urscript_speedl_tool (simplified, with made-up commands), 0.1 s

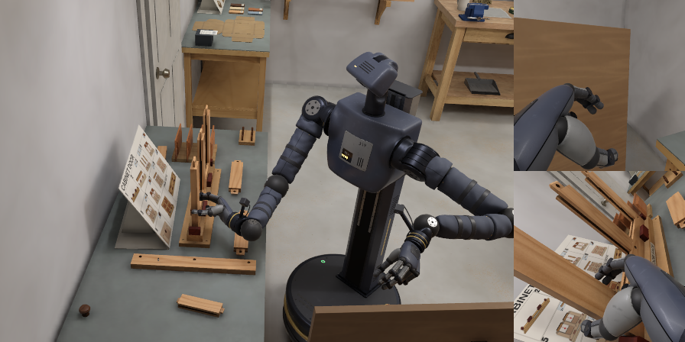R -155 1115 1407, -100 1 4, 4 3 100, 65, tips 15 6 124, 24 87 125, 7 86 125, -10 40 62, -22 40 57. L 391 1027 1000, -71 63 -30, 2 45 89, 65, tips 15 -7 124, 23 -86 125, 6 -86 125, -10 -40 66, -21 -39 59. Base. Camera 1268, 3 56 82, 100 -5 0

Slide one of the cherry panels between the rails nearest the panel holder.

right: speedl(in_tool([-0.001, 0.002, -0.091, 0.00, 0.00, 0.00]), a=5)
right: rq_move(85)
right: set_thumb([0.000, 0.000, 0.000])
right: set_index([0.000, 0.000, 0.000])
right: set_middle([0.000, 0.000, 0.000])
right: set_ring([0.000, 0.000, 0.010])
right: set_little([0.000, 0.000, 0.000])
left: speedl(in_tool([0.000, 0.000, 0.000, 0.00, 0.00, 0.00]), a=5)
left: rq_move(83)
left: set_thumb([0.000, 0.000, 0.000])
left: set_index([0.000, 0.000, 0.000])
left: set_middle([0.000, 0.000, 0.000])
left: set_ring([0.000, 0.000, 0.000])
left: set_little([0.000, 0.000, 0.000])
set_base([0.000, 0.000, 0.00])
